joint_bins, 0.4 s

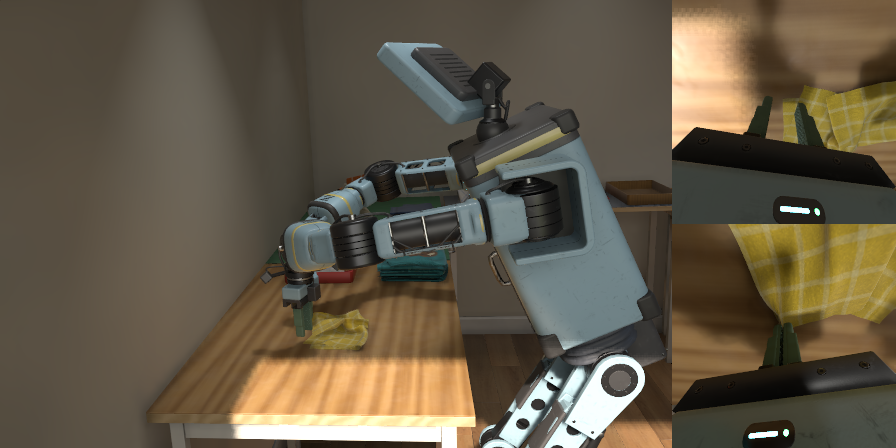R joints 109 27 -108 77 89 -68 -144, 571 -177 811, 2 -1 -100, -27 96 -1, 2. L joints 105 4 -99 65 87 -78 46, 552 -2 835, -1 0 -100, -27 -96 0, 33. Torso joints 432. Base. Camera 263 1467 1430, 13 -97 -22, -99 -12 -6

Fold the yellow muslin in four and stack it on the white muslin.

130 146 129 136 128 126 141 2 121 103 130 97 125 129 130 76 128 128 128 128
